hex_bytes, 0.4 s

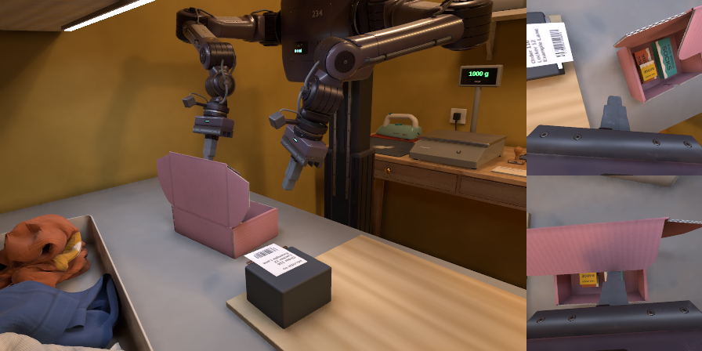R -160 242 946, -20 94 -26, -75 2 66, 0. L 46 256 772, -34 93 14, -36 -26 90, 0. Base. Camera 442, -1 29 96, 100 4 0

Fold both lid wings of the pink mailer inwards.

74EBF16D3A4B7406ACFFB9957A47FB7B78017D9FFF800800800
